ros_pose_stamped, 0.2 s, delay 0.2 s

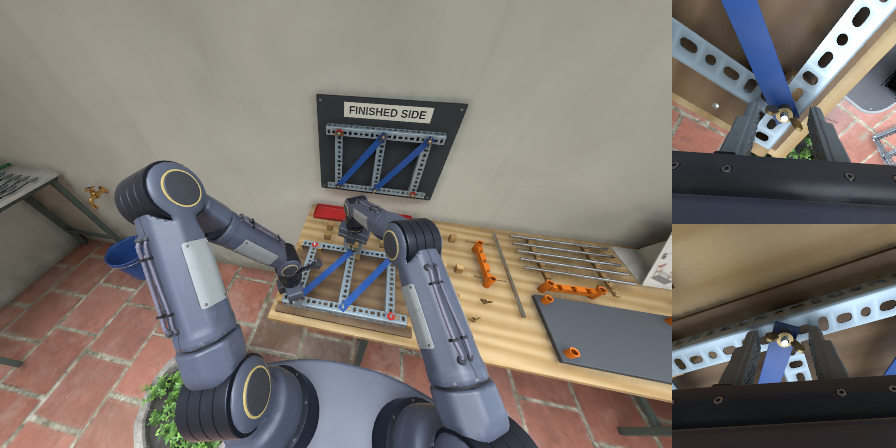R 601 59 868, 1 0 -100, -21 -98 0, 46. L 359 217 867, 0 0 -100, -85 -53 0, 46. Base. Camera 52 17 1593, 67 14 -73, 20 -98 0
right_pose: {position: {x: 0.6012, y: 0.0589, z: 0.8679}, orientation: {x: -0.994, y: 0.107, z: -0.003, w: 0.001}}
right_gripper: {position: 0.0459}
left_pose: {position: {x: 0.3589, y: 0.2168, z: 0.8670}, orientation: {x: -0.874, y: 0.485, z: -0.001, w: 0.001}}
left_gripper: {position: 0.0460}
base: {forward: 0.0000, left: 0.0000, turn_left: 0.000}

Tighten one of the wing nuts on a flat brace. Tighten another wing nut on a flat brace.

right_pose: {position: {x: 0.6012, y: 0.0582, z: 0.8680}, orientation: {x: -0.976, y: -0.217, z: -0.003, w: -0.002}}
right_gripper: {position: 0.0060}
left_pose: {position: {x: 0.3590, y: 0.2166, z: 0.8677}, orientation: {x: -0.984, y: 0.179, z: 0.000, w: 0.000}}
left_gripper: {position: 0.0060}
base: {forward: 0.0000, left: 0.0002, turn_left: 0.000}
